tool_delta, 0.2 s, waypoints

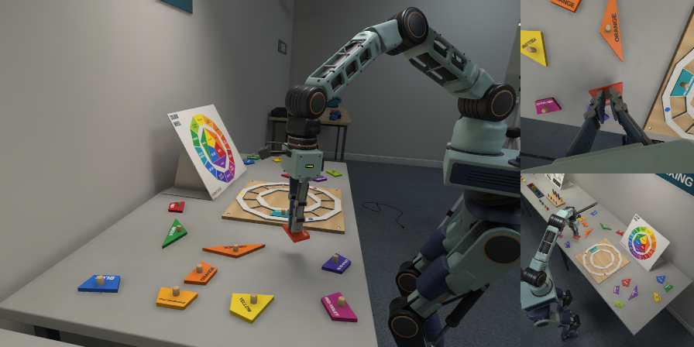R 97 336 717, -1 100 0, -28 -1 96, 11. Base. Camera 427, 1 29 96, 100 -4 0

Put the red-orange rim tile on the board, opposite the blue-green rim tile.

R482546492499498527489
